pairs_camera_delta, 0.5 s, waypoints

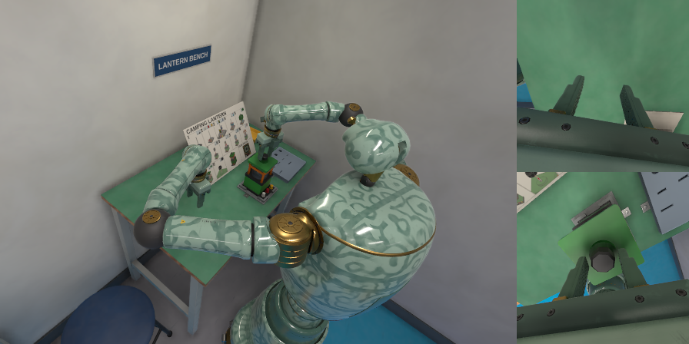R 28 -72 1147, -20 71 67, 78 -30 55, 44. L -237 101 977, -20 71 67, -69 -59 42, 54. Base. Camera 923, 20 -71 -67

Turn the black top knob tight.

R: position x=+8 y=-22 z=-19 | L: position x=+0 y=+0 z=+0 | base forward=+0 left=+0 turn_left=+0.0
